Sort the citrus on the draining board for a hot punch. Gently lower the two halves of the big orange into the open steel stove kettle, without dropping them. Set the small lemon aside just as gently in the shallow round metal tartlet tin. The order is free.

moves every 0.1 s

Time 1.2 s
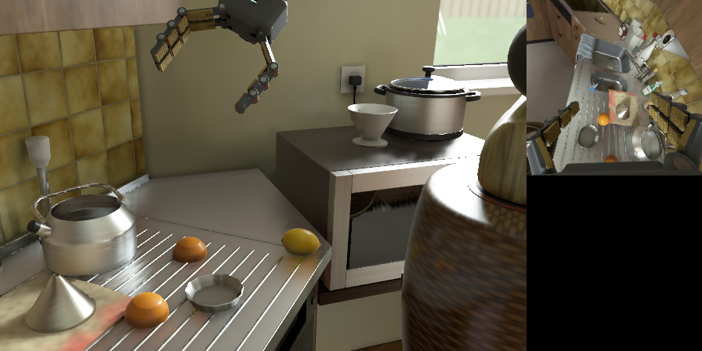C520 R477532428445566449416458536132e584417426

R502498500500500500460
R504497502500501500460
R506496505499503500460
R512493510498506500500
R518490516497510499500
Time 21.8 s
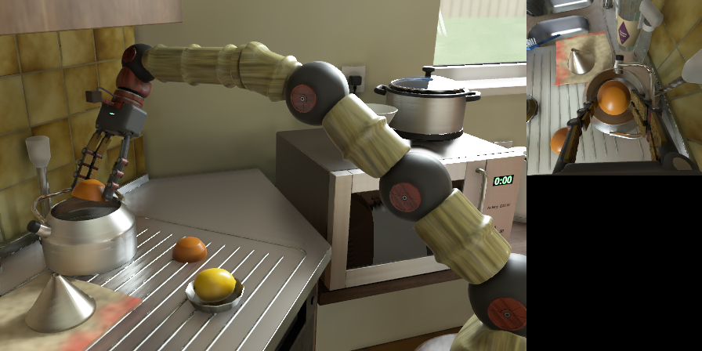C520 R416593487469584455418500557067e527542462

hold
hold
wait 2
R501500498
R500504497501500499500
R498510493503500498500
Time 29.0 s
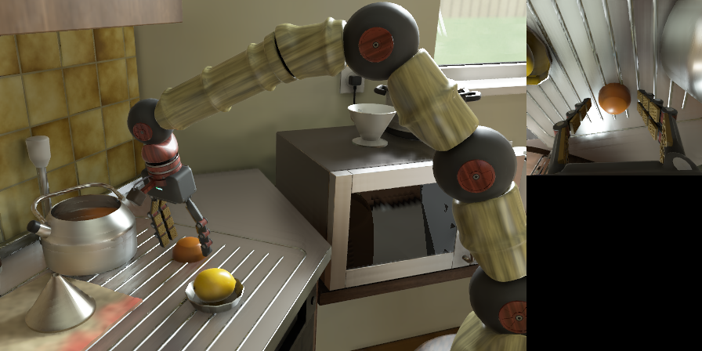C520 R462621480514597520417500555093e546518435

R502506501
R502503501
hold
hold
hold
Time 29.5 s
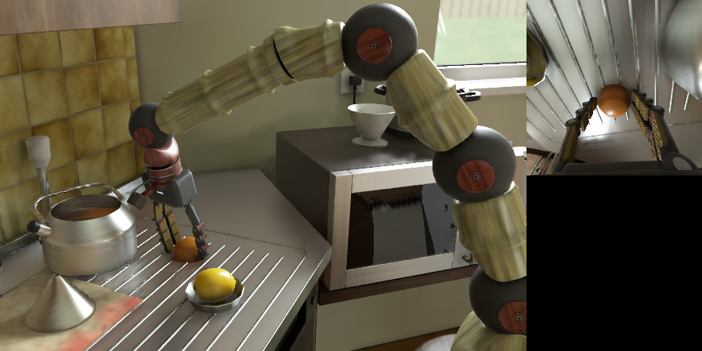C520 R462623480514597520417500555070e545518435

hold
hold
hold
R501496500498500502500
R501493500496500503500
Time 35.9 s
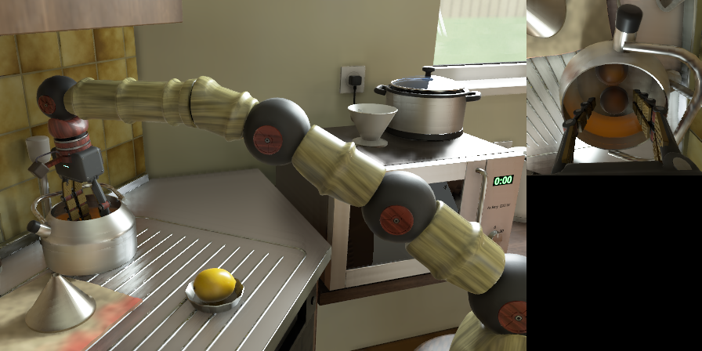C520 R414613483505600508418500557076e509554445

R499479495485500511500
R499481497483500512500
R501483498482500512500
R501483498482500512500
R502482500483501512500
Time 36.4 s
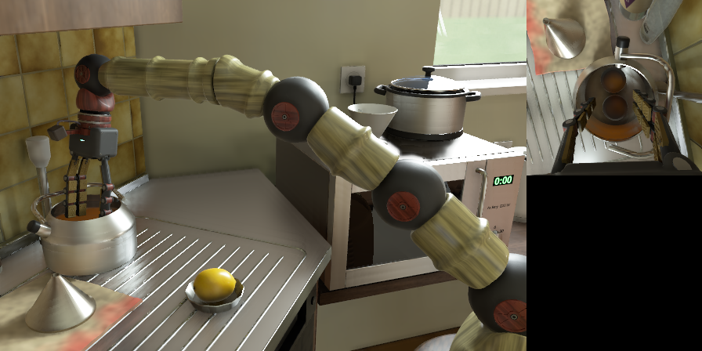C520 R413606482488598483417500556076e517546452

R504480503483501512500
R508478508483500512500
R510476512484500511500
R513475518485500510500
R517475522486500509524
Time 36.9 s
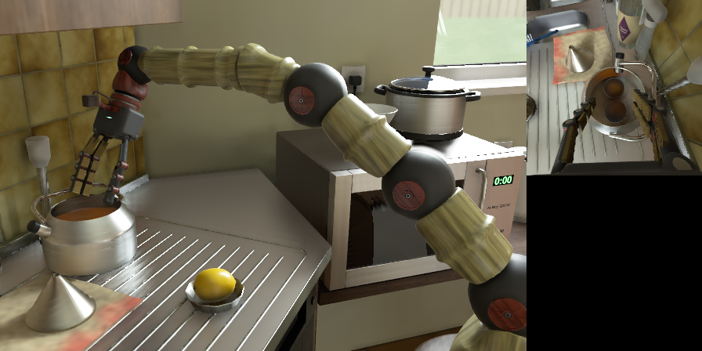C520 R416594487470584455417500556076e526542461

R522477530488500509500
R526480534489500508500
R526485535490500506500
R523491531492500505500
R517495522494500504500
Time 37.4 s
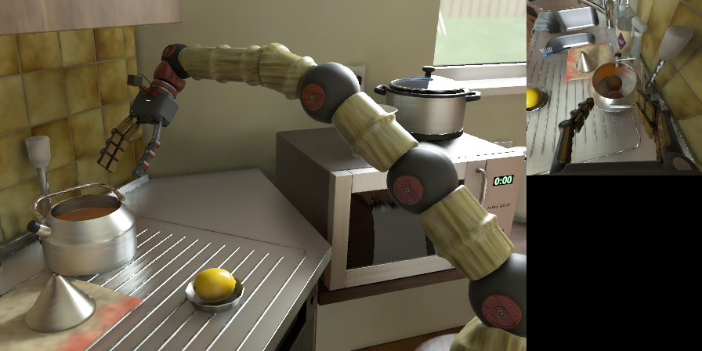C520 R427587504460571442417500556088e533543473

R512496513496500503500
R506497505
hold
hold
hold
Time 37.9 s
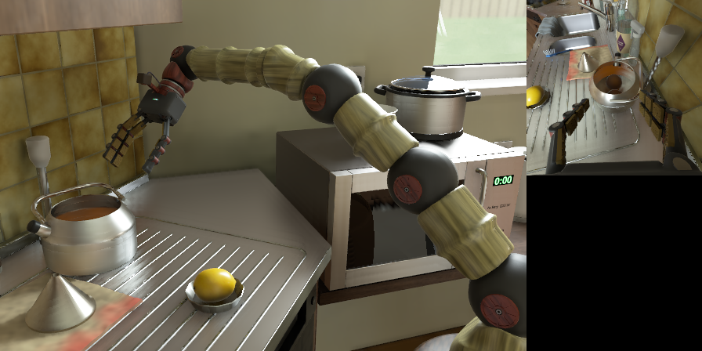C520 R429586506459569440417500556100e535544476

hold
hold
hold
R501499497
hold
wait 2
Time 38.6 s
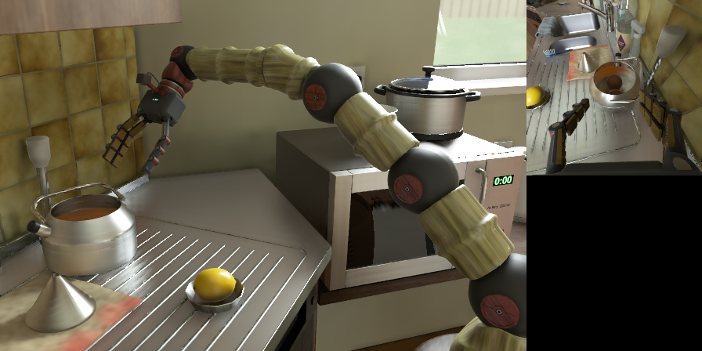C520 R429586506459569441417500556100e535544476

hold
hold
hold
hold
hold
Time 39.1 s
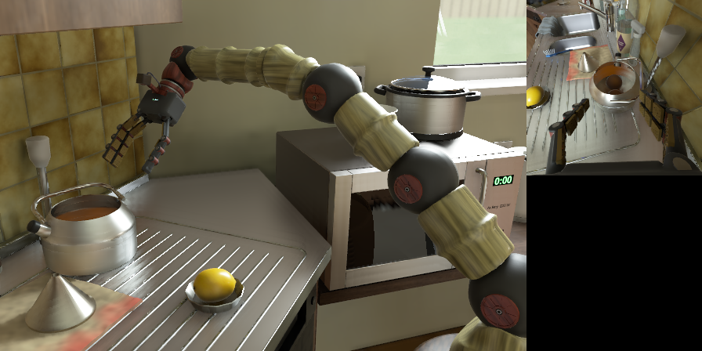C520 R429586506459569441417500556100e535544476

done
